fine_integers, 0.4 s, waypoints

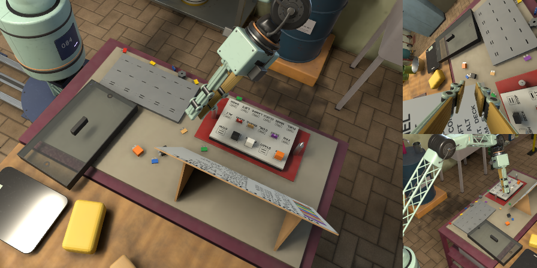R 846 -244 1043, -34 -50 -80, 37 71 -60, 29. Base. Camera 1022 -716 1800, -16 47 -87, 89 44 8
84645,-24356,104258,-7003,-26975,8842,2870,0,0,0

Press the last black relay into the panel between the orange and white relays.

81798,-28111,104220,-16031,-25388,5744,2869,11,1,0
